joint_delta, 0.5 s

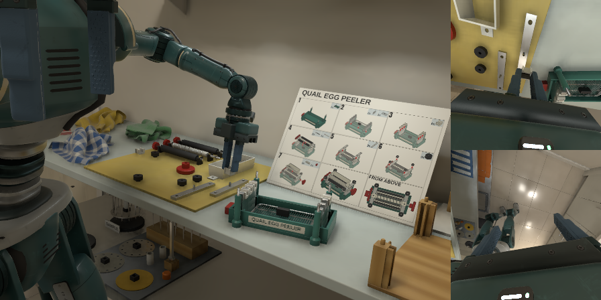R joints 12 116 13 117 -55 99 -150, 303 -373 1243, 0 0 -100, 0 -100 0, 110. L joints 47 85 -66 111 90 -75 84, 335 391 931, -9 -15 -98, 87 -50 0, 19. Torso joints 475. Base. Camera 481 -707 1304, -14 95 -28, 99 16 4

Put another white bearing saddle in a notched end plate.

R500499499501499499501500 L617279499309459388568481 T501 B500500500
